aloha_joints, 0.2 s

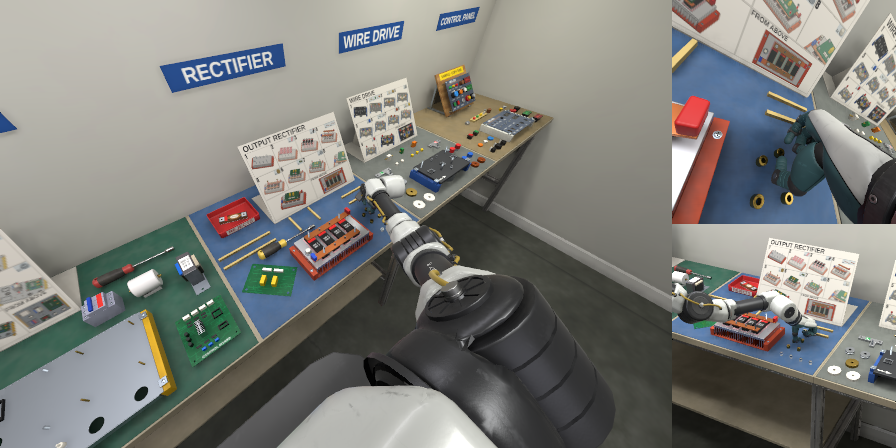R joints 29 37 46 36 -43 -7, 513 -604 11, 4 -1 -100, 94 -34 4, 11, tips 17 29 107, 18 65 108, 6 44 74, -10 40 66, -21 39 60. Torso joints 447. Base. Head -40 48. Camera 53 -57 698, 51 -43 -74, -64 -77 0
[0.512, 0.645, 0.805, 0.630, -0.757, -0.123, 0.11, 0.017, 0.029, 0.107, 0.018, 0.065, 0.108, 0.006, 0.044, 0.074, -0.010, 0.040, 0.066, -0.021, 0.039, 0.060, 0.447, 0.000, 0.000, 0.000, -0.696, 0.835]

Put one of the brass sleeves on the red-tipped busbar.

[0.506, 0.648, 0.813, 0.632, -0.760, -0.119, 0.11, 0.017, 0.029, 0.107, 0.017, 0.065, 0.108, 0.006, 0.044, 0.073, -0.010, 0.040, 0.066, -0.021, 0.039, 0.059, 0.447, 0.000, 0.000, 0.000, -0.697, 0.835]
